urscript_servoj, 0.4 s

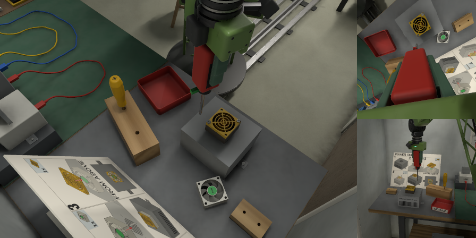R joints -8 27 94 -1 59 53, 831 98 1094, 1 -2 -100, 71 71 -1, 42. Torso joints 560. Camera 1173 131 1472, -52 -13 -85, -26 96 1
servoj([-0.1309, 0.4761, 1.6341, -0.0181, 1.0280, 0.9272])
rq_move(153)
set_torso([0.560])

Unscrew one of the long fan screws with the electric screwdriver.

servoj([-0.1598, 0.4761, 1.6517, -0.0151, 1.0102, 0.9544])
rq_move(176)
